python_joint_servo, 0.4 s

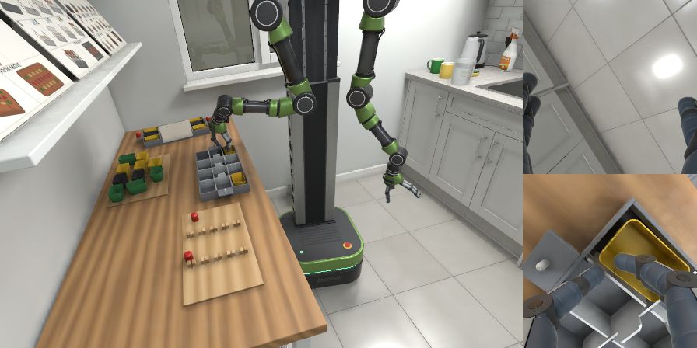R joints 95 -26 125 -24 -66 -149, 7 -483 918, -7 4 -100, 56 83 -1, 21, tips 0 -13 145, 12 12 146, -12 37 147. L joints 54 -14 56 0 -52 1, 195 383 596, 29 41 -87, -50 -71 -50, 126, tips 0 75 145, 12 -74 147, -12 -74 147. Torso joints 736. Base. Camera 1309 -353 1539, -85 3 -53, 10 99 -10
right.servo_j([1.656, -0.456, 2.182, -0.419, -1.145, -2.603])
right.gripper.move(0.021)
right.move_thumb(0.000, -0.013, 0.145)
right.move_index(0.012, 0.012, 0.146)
right.move_middle(-0.012, 0.037, 0.147)
left.servo_j([0.949, -0.241, 0.973, 0.001, -0.905, 0.011])
left.gripper.move(0.126)
left.move_thumb(0.000, 0.075, 0.145)
left.move_index(0.012, -0.074, 0.147)
left.move_middle(-0.012, -0.074, 0.147)
torso.move(0.736)
base.move(0.000, 0.000, 0.000)

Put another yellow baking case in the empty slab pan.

right.servo_j([1.657, -0.452, 2.234, -0.409, -1.196, -2.628])
right.gripper.move(0.022)
right.move_thumb(0.000, -0.014, 0.145)
